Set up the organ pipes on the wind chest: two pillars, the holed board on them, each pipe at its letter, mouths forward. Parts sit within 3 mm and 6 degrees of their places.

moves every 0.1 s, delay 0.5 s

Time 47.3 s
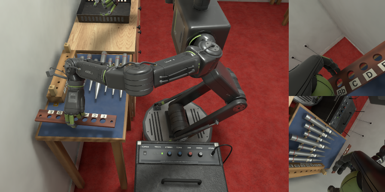C551 R449653499422551464561548437035t515522624i524572625m506572625r490540566l479539559e498654585 L430702382499600500510500599053t515489625i524421626m506420626r490460558l479460552e497635371

L495492533500517500500r500499498e495495510
L495492532500518500500t501489499e495496510
L494492532500518500500e495497510
L494493532501518500500e495498510
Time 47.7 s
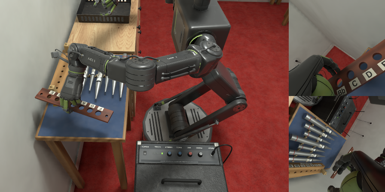C551 R449653499422551464561548437035t515522624i524572625m506572625r490540566l479539559e498654585 L427693393499600500536500593053t515489625i524421625m507421626r490458558l478459553e499629372

L493494532501517500500e495498511
L491495532500517501500
L489496531500518501500t501490499
L488498531501518500500
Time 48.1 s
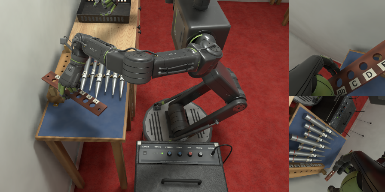C551 R449653499422551464561548437035t515522624i524572625m506572625r490540566l479539559e498654585 L425690408499600500560501580053t515489625i524421625m507421626r490457556l478458551e497626377

L486499531501518500500
L485500531500518501500i500505500e491504517
L484500531500517501500e491505519
L484500531500517500500e490509520
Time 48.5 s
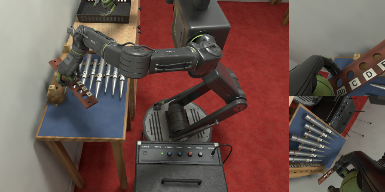C551 R449653499422551464561548437035t515522624i524572625m506572625r490540566l479539559e498654585 L421688422499600500579501562053t515489625i524421625m507421626r490457556l478458551e494625382

L484500532501518500500e491509520
L484500530501517501500t500491499m499504499
L485501527500515501500r500500501l500500501
L485503524500513501500
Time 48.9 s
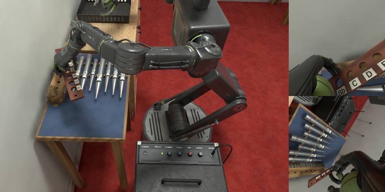C551 R449653499422551464561548436035t515522624i524572625m506572625r490540566l479539559e498654585 L413689438499600500594501535053t515489624i524421626m507421626r490457556l478458551e490628390

L485504518501509501500
L485505512501505500500
L486505509500503500500
L488505508500503501500
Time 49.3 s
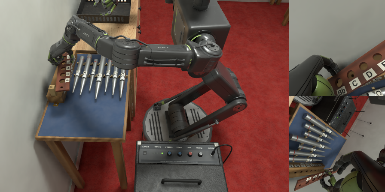C551 R449653499422551464561548436035t515522624i524572625m506572625r490540566l479539559e498654585 L406689452499600501600501510053t515489624i524421626m506421626r490457556l478458551e486632400

L493503505
hold
hold
hold
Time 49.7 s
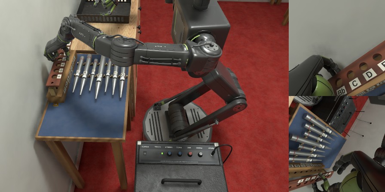C551 R449653499422551464561548436035t515522624i524572625m506572625r490540566l479539559e498654585 L399692459500600501600500500053t515489624i524421626m506421625r490457557l478458552e483638409

hold
hold
L502498498
hold
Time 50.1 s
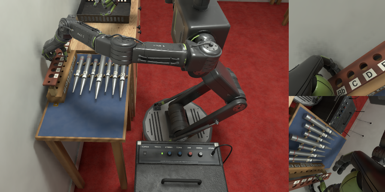C551 R449653499422551464561548436035t515522624i524572625m506572625r490540566l479539559e498654585 L396693460499600501600501498053t515489624i524421626m506421625r490457557l478458552e483640412

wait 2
L501501499501500500500
L500504500
L500505500502500500500
L501505501502500501500
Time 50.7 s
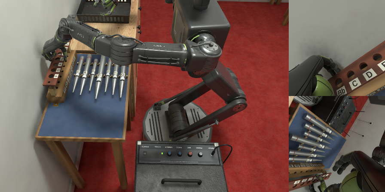C551 R449653499422551464561548436035t515522624i524572625m506572625r490540566l479539559e498654585 L397693460499600501600501498053t515489624i524421626m506421625r490457557l478458552e483640411

hold
L502501499
L502501499
L501502499
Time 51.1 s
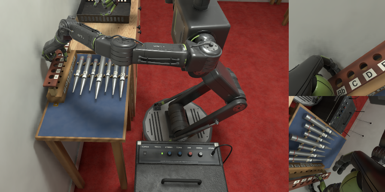C551 R449653499422551464561548436035t515522624i524572625m506572625r490540566l479539559e498654585 L396695460499600502600501498053t515489624i524421626m506421625r490457557l478458552e483640411

L501502499
hold
L502500499
hold
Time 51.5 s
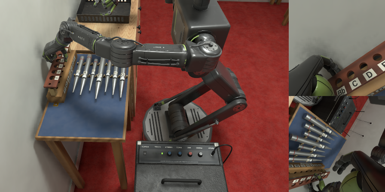C551 R449653499422551464561548436035t515522624i524572625m506572625r490540566l479539559e498654585 L396696460498600504600502498053t515489624i524421626m506421625r490457557l478458552e483642410

hold
hold
L501495500502500500500
L501492500503500500500
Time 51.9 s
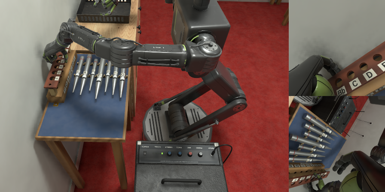C551 R449653499422551464561548436035t515522624i524572625m506572625r490540566l479539559e498654585 L396698460498600504600502498053t515489624i524421626m506421625r490457557l478458552e483642411

hold
L502498499
L502501499
L501502499501500500500
L501502499
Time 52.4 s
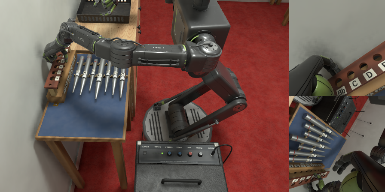C551 R449653499422551464561548436035t515522624i524572625m506572625r490540566l479539559e498654585 L396697461498600505600502499053t515489624i524421626m506421625r490457557l478458552e483642410

L502502499
hold
hold
hold
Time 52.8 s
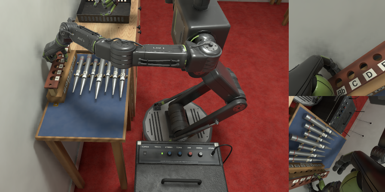C551 R449653499422551464561548437035t515522624i524572625m506572625r490540566l479539559e498654585 L396697461498600506600502498053t515489624i524421626m506421625r490457557l478458552e483642410

L501499499499500501500
L501499499498500501500
L501499499
L501499499499500500500
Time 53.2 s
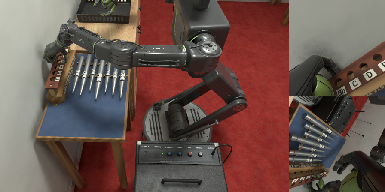C551 R449653499422551464561548436035t515522624i524572625m506572625r490540566l479539559e498654585 L396698461498600507600502498053t515489624i524421626m506421625r490457557l478458552e483643409

L501501500
L502502500e500500503
L502501499499501500500e499499504
L501500499e500499504
Le500501503
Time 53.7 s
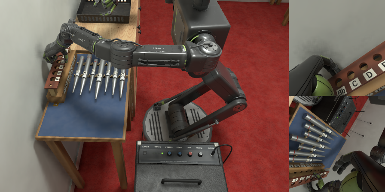C551 R449653499422551464561548436035t515522624i524572625m506572625r490540566l479539559e498654585 L396698460498600505600503498053t515489624i524421626m506421625r490457557l478458552e483643410

L502499499
hold
hold
hold
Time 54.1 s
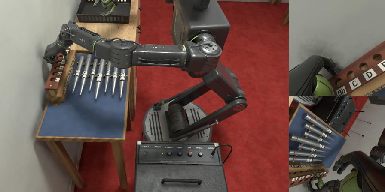C551 R449653499422551464561548436035t515522624i524572625m506572625r490540566l479539559e498654585 L396699461498600504600502498053t515489624i524421626m506421625r490457557l478458552e483643411

L501500499499499500500
L501501499
L502502500499500500500
hold
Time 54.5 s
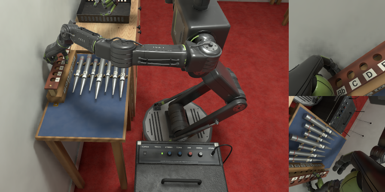C551 R449653499422551464561548436035t515522624i524572625m506572625r490540566l479539559e498654585 L396700461498600504600502498053t515489624i524421626m506421625r490457557l478458552e483643411

L502500499
hold
hold
L501499499
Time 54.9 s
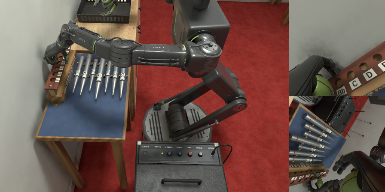C551 R449653499422551464561548436035t515522624i524572625m506572625r490540566l479539559e498654585 L396700461498600503600502498053t515489624i524421626m506421625r490457557l478458552e482643411

R501501499i500501500 Lt500493500i499504499m501503499
R502509500503497499500t500507499i500498500m500497499 Lt500498500i500501500m500501500
R503520500507494498500t500502500m500499500 Lt500501500i500499500m500499500
R503530500510492496500t501509499i499496500m500496500r500500499l500500499 Lt500503500i500496500m499496500
R503537501511490495500t500498501i500501501m500501501r500500501l500501500 Lt500505500i500495500m500495500
R504540501512490496500t501507499i500497500m500497499r500500499l500500499 Lt500507500i500491500m500492500r500500502l501502503
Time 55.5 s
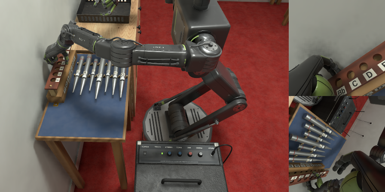C551 R449653499422551464561548436035t515522624i524572625m506572625r490540566l479539559e498654585 L396701461498600502600502498053t515489624i524421626m506421625r490457557l478458552e482643412

R504540501512490496500t500495501i500501500m500501500r500500501l500500501 Lt500503500i500494500r500503504l500501502
R504540501512489495500 Lr500501504l501502505
R504540501513489495500m500502501 L502497499m500499500l500500503
R504540501513489496500 L502489499r500500502l500500503
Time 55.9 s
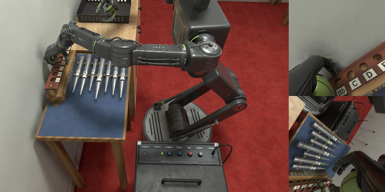C551 R450664499428558462569551448026t515528623i523569625m506569625r490540565l479539559e498656584 L396701461498600502600502498058t515491624i524418626m506418625r490457557l478458552e482643412

R504540500512490495500 L503480497r500500502l500500502
R503540500512490495500 L510477490502501502500r500500502
R503539500511491496500 L518480481504503503500r500500502
R500535500508493498500 L527483471506505503500r500500502l501500501
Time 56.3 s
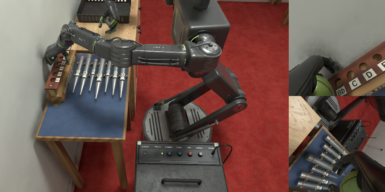C551 R451683500439570463579553470030t515525624i523570625m506569625r490540566l478539560e496660582 L396701461498600502600502498069t515495624i524412626m506411625r490459561l478460556e482643412

R497530500504496499500 L533485465508506504500e521487438
R496525500 L536485463509506505500r500501501
R497519500 L537486464509506505500r500501501l500501501
R499510500 L537486464509506504500
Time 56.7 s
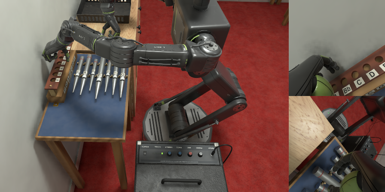C551 R453702501450580467586551493032t515524624i523570625m506570625r490540566l478539560e492665577 L399693458496600504600504497069t515495624i524412626m506411625r490459563l478460558e483639407

L536486464509506504500
L535486464509506504500
L535486464509506504500e546507459
L535487463509507505500e550508463
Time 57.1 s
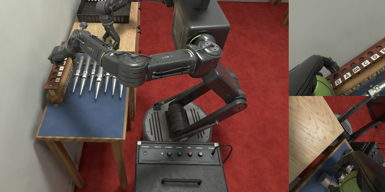C551 R452715501453583469587550501032t515524624i523570625m506570625r490540566l478539560e492670575 L412687444490598516599512489069t515495624i524412626m506411625r490459565l479460559e492634380

L535487464509507505500
L535487464508506504500
L535486464508506505500
R500499501 L535486465509506505500
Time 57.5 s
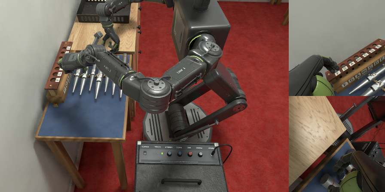C551 R451716501453583469587550500032t515524624i523570625m506570625r490540566l478539560e492671575 L427680428485594530596521483069t515495624i524412626m506411625r490460566l479461560e510636357

L535487465509507504500
L533486465509507505500
L531487467508506505500
L525489474506505503500
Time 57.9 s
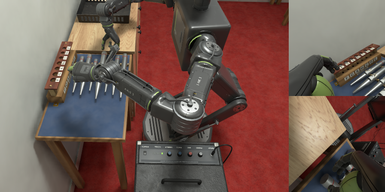C551 R451716501453583469587550500032t515524624i523570625m506570625r490540566l478539560e492671575 L442675413481588543592531478069t515495624i524412626m506411625r490460566l479461560e532641343

L517492483504503502500
L508496492503502501500
hold
hold
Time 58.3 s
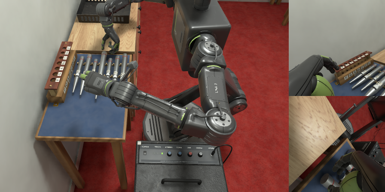C551 R451716501453583469587550500032t515524624i523570625m506570625r490540566l478539560e492671575 L457669397478580556587542474069t515495624i524412626m506411625r490460566l479461560e555648337

hold
hold
hold
L501499502
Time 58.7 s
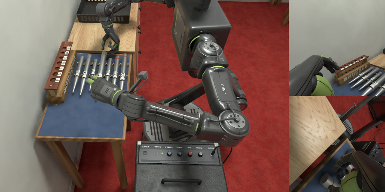C551 R451716501453583469587550500032t515524624i523570625m506570625r490540566l478539560e492671574 L463666391478576561585546473069t515495624i524412626m506411625r490460566l479461560e565649337

R501499502 L501499503
hold
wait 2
R496507497501500499500 L501499501
R492514494
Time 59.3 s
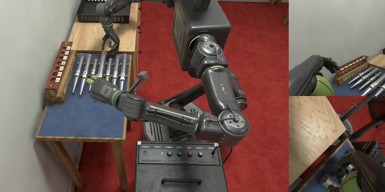C551 R451716501453583469587550500032t515524624i523570625m506570625r490540566l478539560e492671574 L463666391479576561585546473069t515495624i524412626m506411625r490460566l479461560e565649337

R492515493
R493512495
R496507498
hold
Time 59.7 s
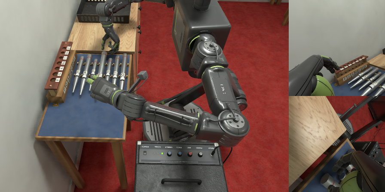C551 R451717501453583469587550500032t515524624i523570625m506570625r490540566l478539560e492671575 L463666391479576561585545473069t515495624i524412626m506411625r490460566l479461560e565649337

R501500501
hold
hold
hold
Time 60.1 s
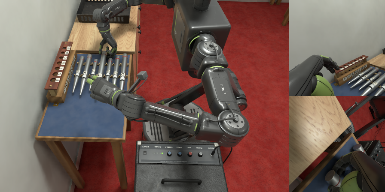C551 R447723498454583470587549501032t515523624i523570625m506570625r490540566l478539560e490674570 L463666391479576561585545473069t515495624i524412626m506411625r490460566l479461560e565649337

Rt500506500i500496500m500495500
hold
Rt500506500m500495500
Rt500504499i500499500m500498499
Rt501513497i500496499m500495498r500500498l501500498
Rt501520494i499492498m499491496r500500497
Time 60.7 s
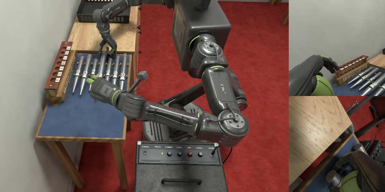C551 R447723499454583470587549501032t515523625i523570625m506570625r490540566l478539560e490674570 L463666391479576561585546473069t515495624i524412626m506411625r490460566l479461560e565649337

R501493500503500500500t502522493i499490497m499489496l501500497
R501482497507500500500t502522493i499490497m499488496r500500497l501500497
R500472493511500500500r500500497
R500466492514500499500r500500497l501500498
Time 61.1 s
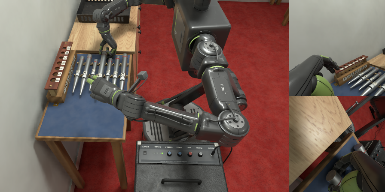C551 R447723498454583470587549501026t515526625i523567625m507567626r490540566l478539560e490674570 L463666391479576561585545473069t515495624i524412626m506411625r490460566l479461560e565649337

R499464491515499500500r500500497l500500498e478472473
R497464490515498501500e479463472
R493465488514495504500r500501497l500500498e482455472
R488466486513492506500e485455471
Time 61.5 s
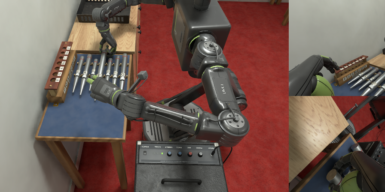C551 R447719498454585476587549505024t515528624i524567625m506567625r490540563l479539556e488672568 L463666391479576561585545473069t515495624i524412626m506411625r490460566l479461560e565649337

R486467485512490508500e490456469
R485468483511489508500r500501498l500501499e494456468
R486470481511488508500e498458466
R487470480511488509500e501459464
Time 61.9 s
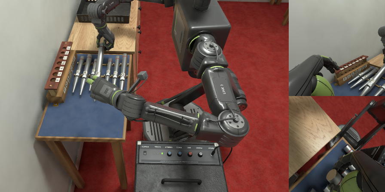C551 R445702493452588497585548520024t516528624i524567625m506567626r490540559l479539554e476655554 L463666391479576561585545473069t515495624i524412626m506411625r490460566l479461560e565649337

R489472479511488509500r499501499l500501499e505461465
R491473478510488509500e507466465
R493475477510488509500e507476467
R494476476510487509500e507483469
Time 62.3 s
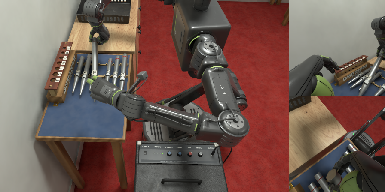C551 R438690487443582503576551540024t516528624i524567625m506567626r490541557l479540552e474641544 L463666391479576561585545473069t515495624i524412626m506411625r490460566l479461560e565649337

R496477476510487510500
R500478476509488510500
R504479477509488510500
R507481477509488511500
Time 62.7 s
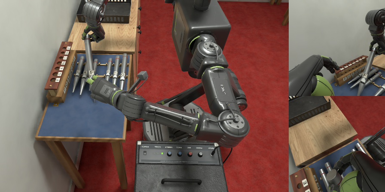C551 R433677478432573505560552561024t516528624i524567625m506567626r490542556l478541551e475624528 L463666391479576561585546473069t515495624i524412626m506411625r490460566l479461560e565649337

R508483477508488511500e505498482
R509484477508487511500e500508484
R510484476508487510500e499510485
R510483476508487510500e504502483
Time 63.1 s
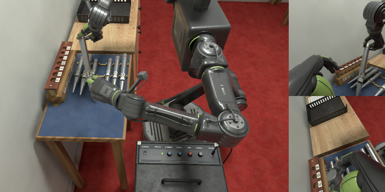C551 R431666465421561500537547580024t516528624i524567625m506567626r490542556l478541551e479616513 L463666391479576561585545473069t515495624i524412626m506411625r490460566l479461560e565649337

R509481476509487510500e506498484
R507476477509487509500e506497485
R505470477509486508500e509491488
R503467477509486508500
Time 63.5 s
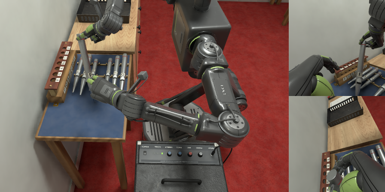C551 R434660455413549492516541590024t516528624i524567625m506567626r490542556l478541551e480616508 L463666391479576561585546473069t515495624i524412626m506411625r490460566l479461560e565649337

R501465477509486508500
R499463478509486507500e507492494
R491463483509486506500e503494500
R477463490508487506500e500496506
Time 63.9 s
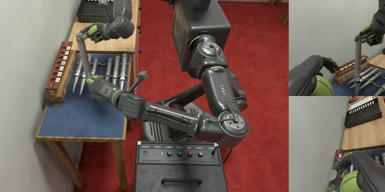C551 R436649442410538479489527596024t515528624i524566625m506567626r490542556l478541551e483614500 L463666391479576561585546473069t515495624i524412626m506411625r490460566l479461560e565649337

R466464499507489505500e496500510
R459469506505491503500e494503512
R455475509503494503500e492508509
R455482508503496502500e492512502
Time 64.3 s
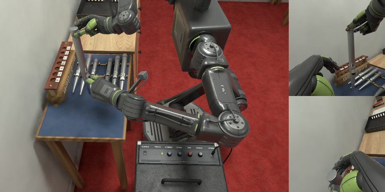C551 R436635432412534467469513594024t515528624i524566625m506567626r490542556l478541551e487610498 L463666391479576561585546473069t515495624i524412626m506411625r490460566l479461560e565649337

R458492504502497501500
R463501500
R471506499
R479505499
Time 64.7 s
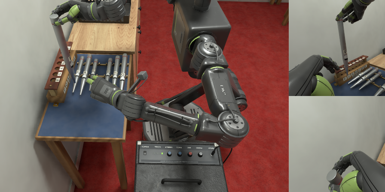C551 R420621431416533457455502589024t515528624i524566625m506567626r490542556l478541551e486610502 L463666391479576561585545473069t515495624i524412626m506411625r490460566l479461560e565649337

R488503500
hold
R501500501
hold
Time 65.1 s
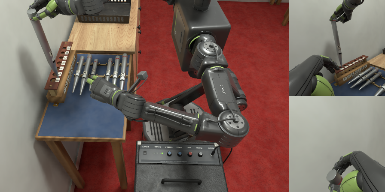C551 R401619431417533455452498588024t515528624i524566625m506567626r490542556l478541551e483616499 L463666391479576561585545473069t515495624i524412626m506411625r490460566l479461560e565649337

hold
R500500502501501500500
R500501502
R500502502502502499500
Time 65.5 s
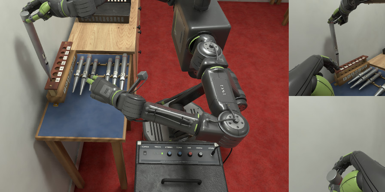C551 R398620430417533455452499588024t515528624i524566625m506567626r490542556l478541551e483618497 L463666391479576561585545473069t515495624i524412626m506411625r490460566l479461560e565649337

R500502501502502499500
R500505501
R501508502
R501506503
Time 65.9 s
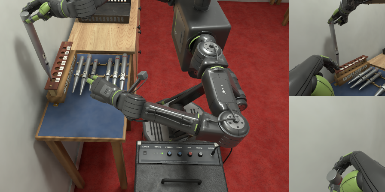C551 R397621430417534456452498588024t515528624i524566625m506567626r490542556l478541551e483618497 L463666391479576561585546473069t515495624i524412626m506411625r490460566l479461560e565649337

hold
hold
hold
hold
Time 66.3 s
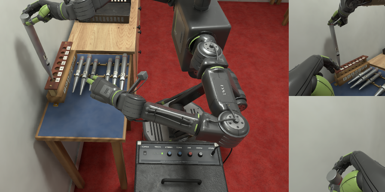C551 R397624430416535458454496589024t515528624i524566625m506567626r490542556l478541551e483619495 L463666391479576561585546473069t515495624i524412626m506411625r490460566l479461560e565649337

R501510501501500500500
R501522502
R501527502e492516501
R501524502500501499500e493519500
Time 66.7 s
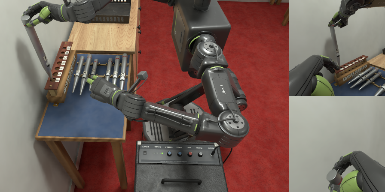C551 R397624431416535458454497589024t515528624i524566625m506567626r490542556l478541551e483620495 L463666391479576561585546473069t515495624i524412626m506411625r490460566l479461560e565649337

R501519502
R502511502
R502505501
hold
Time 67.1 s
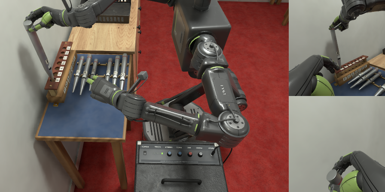C551 R397632431416536458454496589024t515528624i524566625m506567626r490542556l478541551e481623497 L463666391479576561585545473069t515495624i524412626m506411625r490460566l479461560e565649337

hold
R501498502
Rt502519495i498491498m500489496r500501500l500501500
R502500502t502515496i498493498m500491496
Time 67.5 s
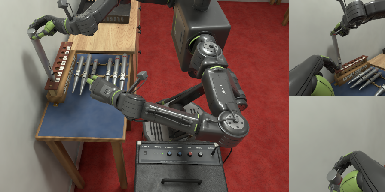C551 R397639431416536459455496589024t515528624i524566625m506567626r490542556l478541551e479627497 L463666391479576561585546473069t515495624i524412626m506411625r490460566l479461560e565649337

R502501502500499501500t502512497i499495499m500493497
R501502502t501510497i500496499m500494497
R501502502t501509498i500497499m500495498
R502501502t501508498
R502500501t501507499i500498500m500496499r500500501
